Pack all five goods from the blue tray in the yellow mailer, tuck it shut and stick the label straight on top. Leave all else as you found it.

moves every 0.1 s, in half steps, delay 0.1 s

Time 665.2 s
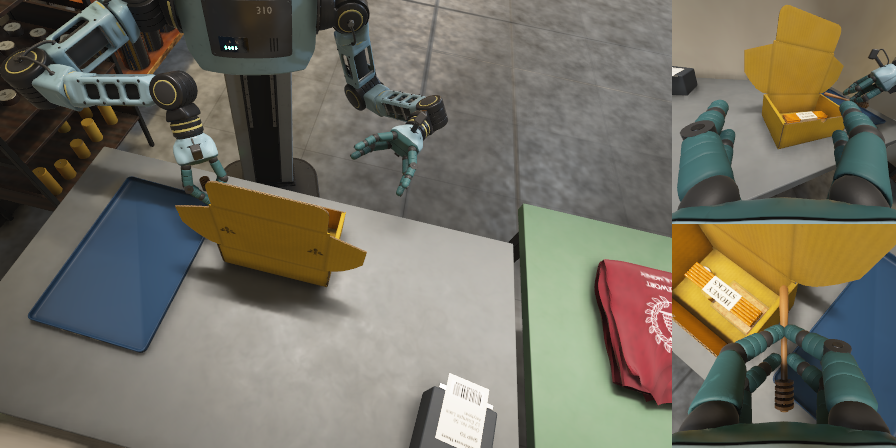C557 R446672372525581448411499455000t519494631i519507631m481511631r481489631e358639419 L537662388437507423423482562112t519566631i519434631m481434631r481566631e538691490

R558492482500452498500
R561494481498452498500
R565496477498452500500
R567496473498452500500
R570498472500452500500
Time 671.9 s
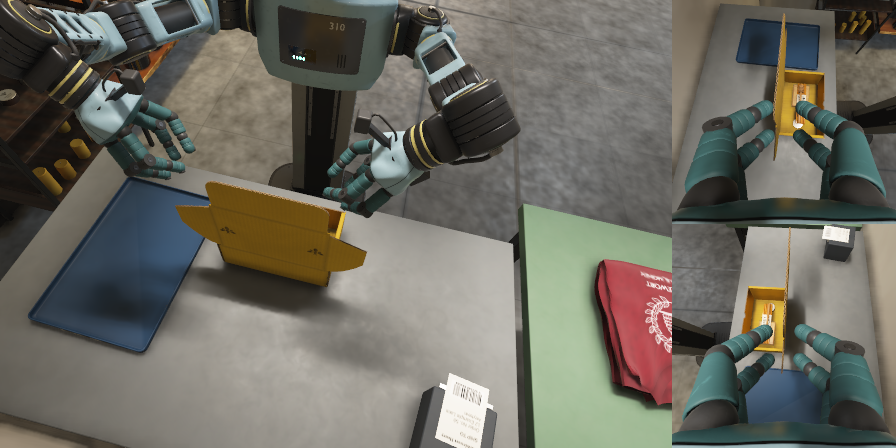C557 R446615348563577488482500402022t519481631i519519631m481519631r481481631e409612421 L509615337437576511517500598022t519519631i519481631m481481631r481519631e565614393

B506532476
B503519486
hold
hold
hold
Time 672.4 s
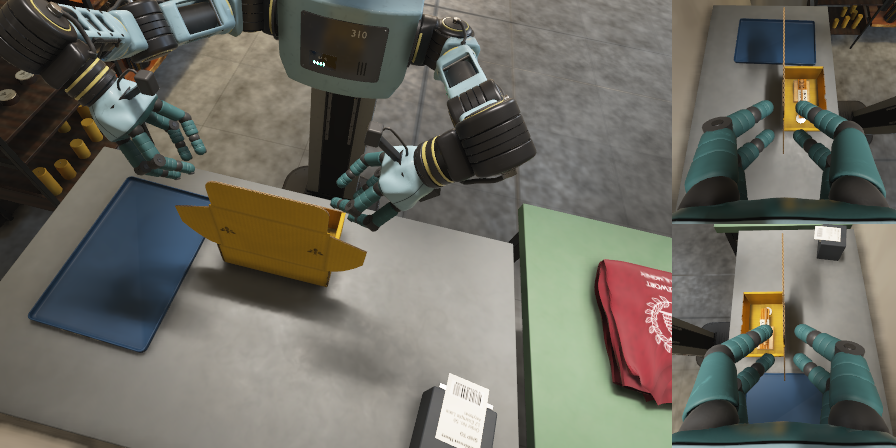C557 R449615348562577484475500403022t519481631i519519631m481519631r481481631e418612424 L512615332438576516525500597022t519519631i519481631m481481631r481519631e572614384

hold
hold
hold
hold
hold
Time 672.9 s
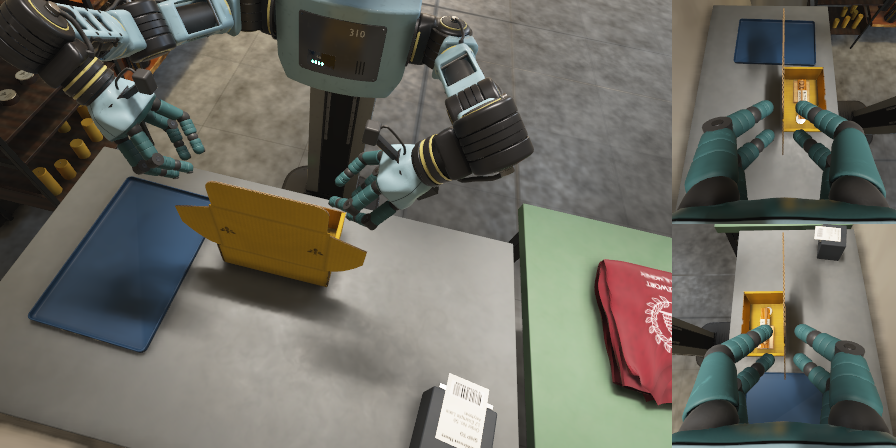C557 R449615348562577484475500403022t519481631i519519631m481519631r481481631e418612424 L511615333438577516525500597022t519519631i519481631m481481631r481519631e572614384

R527532497 L475532509
R552562488t500505500i500495500m500495500r500505500 L450562513t500495500i500505500m500505500r500496500
R566582483t500505498i500492497m500492497r500508497 L436584515
R562578483t500504500i500495500m500495500r500504500 L438580513t500495500r500495500
R549560491t500504500i500495500m500496500r500504500 L452560515t500495500i500505500m500505500r500495500
